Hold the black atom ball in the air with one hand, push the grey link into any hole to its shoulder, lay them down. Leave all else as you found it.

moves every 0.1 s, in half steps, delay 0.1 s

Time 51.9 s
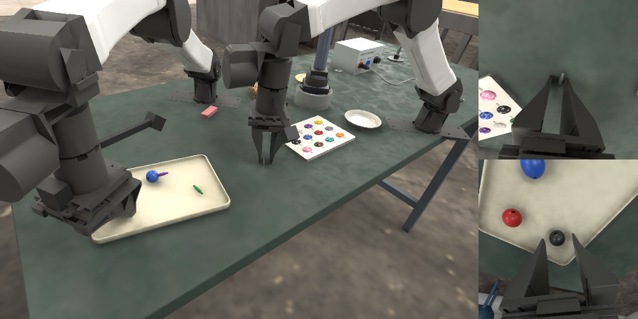C537 R458588329501600498593499462039 L516590371494600502400494502019

R499506502502500499500
hold
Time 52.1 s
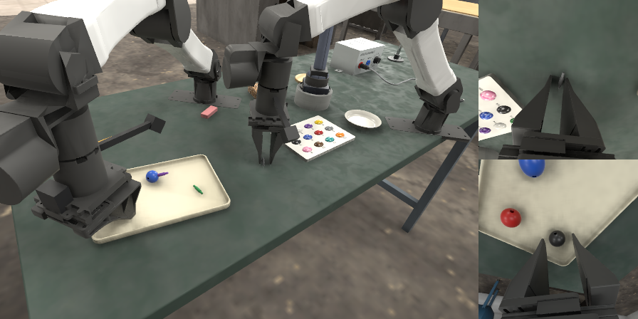C537 R458589329501600497593499462039 L516590371493600502400493502019

hold
L494504500504500501500
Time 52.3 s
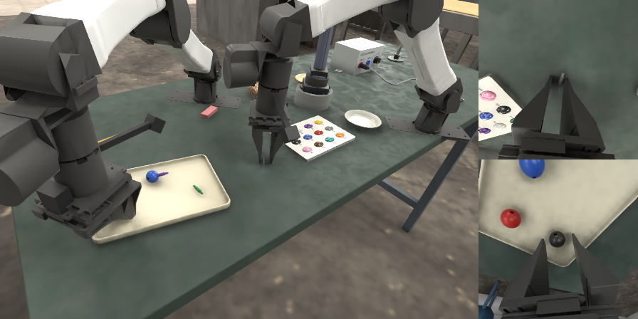C537 R458589329501600498593499462039 L516590371493600502400493502019

L491496502506500502500
hold
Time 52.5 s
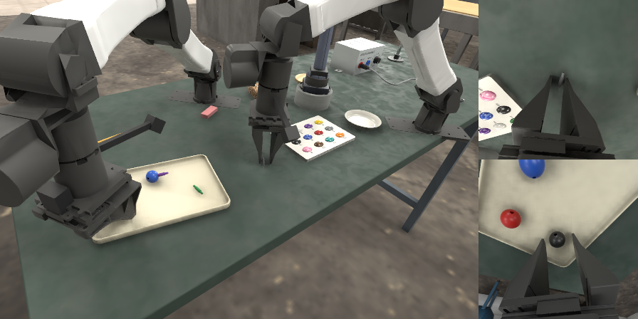C537 R458589329501600498593499462039 L516590371493600503400493502019

L496502499
L498508499
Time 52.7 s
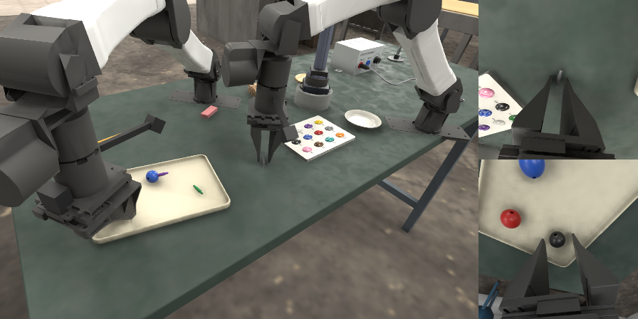C537 R458589329501600498593499462039 L515589371493600504400493502019

L501512498
L502514499
